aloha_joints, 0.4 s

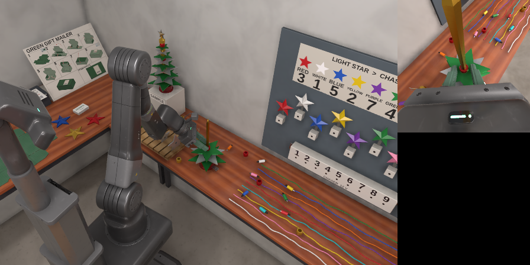R joints -12 32 123 -82 42 -38, 490 -73 123, 37 -61 -71, -85 -52 0, 33. Torso joints 427. Base. Camera -365 -581 1112, 62 39 -68, 53 -85 0
[-0.201, 0.551, 2.140, -1.435, 0.739, -0.655, 0.30, 0.427, 0.000, 0.000, 0.000]

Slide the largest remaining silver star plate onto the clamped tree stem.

[-0.396, 0.442, 2.139, -1.283, 0.725, -0.863, 0.30, 0.427, 0.000, 0.000, 0.000]
